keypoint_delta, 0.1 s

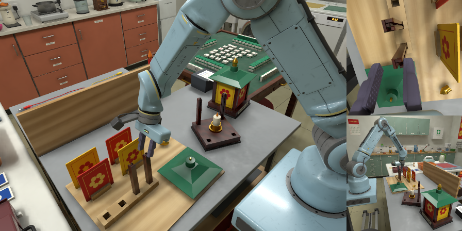R -100 483 494, -23 94 -25, -73 0 69, 30. Base. Camera 665, -1 60 80, 100 2 0

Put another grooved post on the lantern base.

R501519498 B500500500
